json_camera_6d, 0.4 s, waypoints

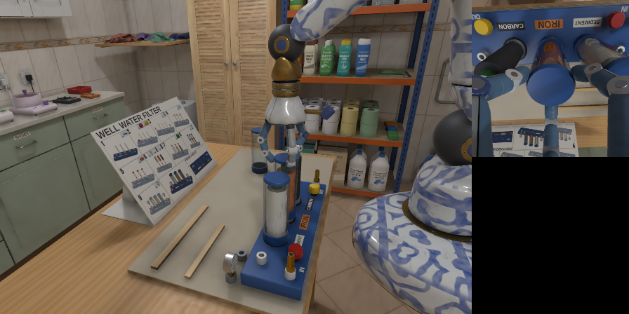R 115 3 695, 5 92 40, -81 27 -52, 50, tips 0 -34 146, 30 17 146, -26 17 146. Base. Camera 1308, -4 -91 -41
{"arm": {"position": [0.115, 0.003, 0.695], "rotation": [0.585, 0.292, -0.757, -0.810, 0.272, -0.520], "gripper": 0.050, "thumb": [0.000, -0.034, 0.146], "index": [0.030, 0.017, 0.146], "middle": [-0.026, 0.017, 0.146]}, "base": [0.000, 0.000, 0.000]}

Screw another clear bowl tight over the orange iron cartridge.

{"arm": {"position": [0.117, 0.004, 0.697], "rotation": [-0.275, 0.397, -0.876, -0.961, -0.076, 0.267], "gripper": 0.035, "thumb": [0.000, -0.023, 0.143], "index": [0.015, 0.010, 0.141], "middle": [-0.015, 0.009, 0.142]}, "base": [0.000, 0.000, 0.000]}
